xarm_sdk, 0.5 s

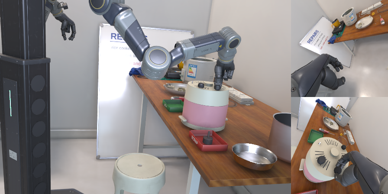R 406 -572 208, 0 0 -100, 97 23 0, 18, tips 15 30 124, 24 63 125, 6 64 125, -9 40 58, -21 40 53. L 386 310 314, 0 0 -100, -100 9 0, 23, tips 15 -28 124, 24 -66 126, 7 -66 125, -10 -40 66, -22 -39 60. Base. Camera -731 -883 460, 83 48 -28, 52 -85 9
right.set_servo_cartesian([406.0, -571.9, 208.1, -179.7, 0.1, 103.4])
right.set_gripper_position(163)
right.move_thumb(14.5, 30.4, 124.0)
right.move_index(23.6, 63.4, 125.2)
right.move_middle(6.0, 64.3, 125.2)
right.move_ring(-9.5, 40.2, 58.3)
right.move_little(-21.1, 39.6, 52.6)
left.set_servo_cartesian([385.7, 309.6, 313.7, 180.0, 0.0, -95.1])
left.set_gripper_position(207)
left.move_thumb(15.4, -27.8, 124.2)
left.move_index(24.1, -66.3, 125.9)
left.move_middle(6.5, -66.0, 124.7)
left.move_ring(-10.2, -40.0, 66.1)
left.move_little(-21.6, -38.6, 59.8)
base.move(0.0, 0.0, 0.0)

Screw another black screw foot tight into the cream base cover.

right.set_servo_cartesian([406.5, -570.7, 207.2, -179.8, 0.1, 47.7])
right.set_gripper_position(34)
right.move_thumb(16.9, 47.2, 118.9)
right.move_index(22.0, 54.7, 122.4)
right.move_middle(5.7, 55.3, 122.1)
right.move_ring(-10.1, 43.0, 55.9)
right.move_little(-21.4, 41.5, 50.7)
left.set_servo_cartesian([385.6, 309.8, 313.7, 180.0, -0.1, -95.1])
left.set_gripper_position(208)
left.move_thumb(15.2, -27.6, 124.2)
left.move_index(24.1, -66.2, 125.9)
left.move_middle(6.6, -66.1, 124.7)
left.move_ring(-10.2, -39.9, 66.0)
left.move_little(-21.4, -38.6, 59.9)
